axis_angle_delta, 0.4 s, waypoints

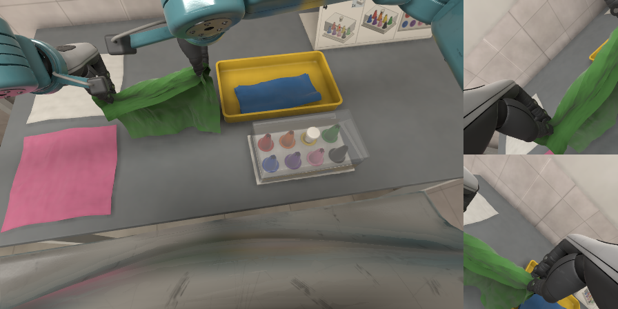R 435 3 249, 5 0 -100, 100 -1 5, 0, tips 16 34 124, 22 46 124, 5 44 124. L 437 188 198, 5 0 -100, -100 1 -5, 0, tips 16 -38 125, 21 -50 126, 5 -48 125. Base. Head -9 66. Camera 118 -8 546, 40 -6 -91, -15 -99 0

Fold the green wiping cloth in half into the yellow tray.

right position: -0.8 0.7 -0.4; rotation: -0.18 0.98 -0.01 0.1; thumb: 0.2 3.0 -1.4; index: -0.4 -2.0 -1.1; middle: 0.1 -0.7 -0.5
left position: -0.9 0.8 -0.5; rotation: 0.49 0.83 0.28 0.2; thumb: 0.4 -3.5 -1.8; index: -0.3 2.3 -1.2; middle: 0.0 1.1 -0.6
base: 0.0 0.0 0.0
head: -0.1 0.0
